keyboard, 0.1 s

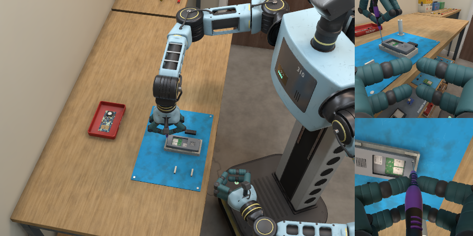R -34 1058 774, -1 100 3, -100 -1 -1, 3, tips 18 -10 107, 19 9 107, -19 5 109, -19 -4 109. L 148 1059 615, -42 12 90, 91 0 42, 3, tips 19 10 109, 19 -10 109, -19 -10 109, -19 10 109. Base. Camera 1135, 0 79 62, 100 0 0

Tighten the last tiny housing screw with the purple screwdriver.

R> d1 e4 x3 L> x1
